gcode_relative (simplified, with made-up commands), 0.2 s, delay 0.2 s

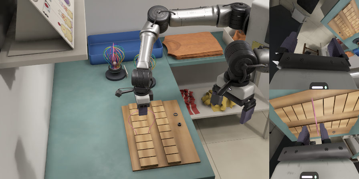R 593 -261 994, 0 0 -100, -47 -88 0, 33. L 620 213 1327, 0 0 -100, 0 -100 0, 94. Base. Camera 1278 666 1976, -46 -65 -60, -80 59 -3

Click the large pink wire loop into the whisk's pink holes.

T1 G91 G1 X0.0 Y0.0 Z0.0 A0.0 B0.0 C0.0 S0.3
